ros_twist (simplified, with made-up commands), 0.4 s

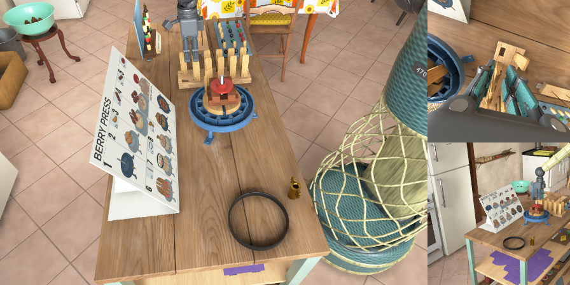R 707 -462 139, 0 0 -100, -21 -98 0, 25. Base. Camera 909 414 726, -19 -61 -77, -95 32 -1

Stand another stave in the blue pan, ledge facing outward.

twist: {linear: {x: 0.000, y: 0.001, z: -0.046}, angular: {x: 0.00, y: 0.00, z: 0.00}}
gripper: {position: 0.025}
cmd_vel: {linear: {x: 0.000, y: 0.000}, angular: {z: 0.000}}
